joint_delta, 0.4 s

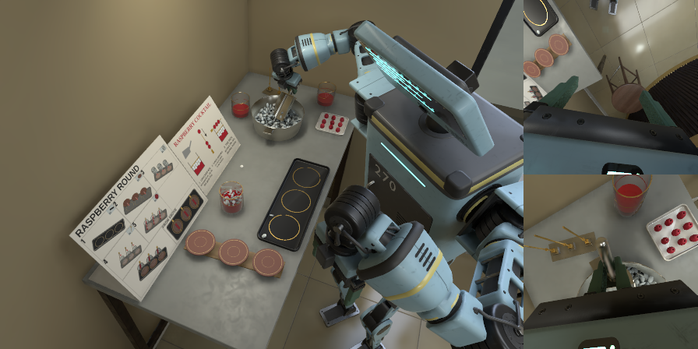R joints 88 126 -98 103 -107 89 133, 14 -728 991, -43 -20 -88, -44 90 1, 15. L joints 115 35 -70 95 104 -115 65, 440 180 1248, 0 0 -100, 1 100 0, 110. Torso joints 500. Base. Camera 748 464 1970, -30 -61 -74, -90 44 1

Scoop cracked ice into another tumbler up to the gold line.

R508493478496507474507485 B500500500
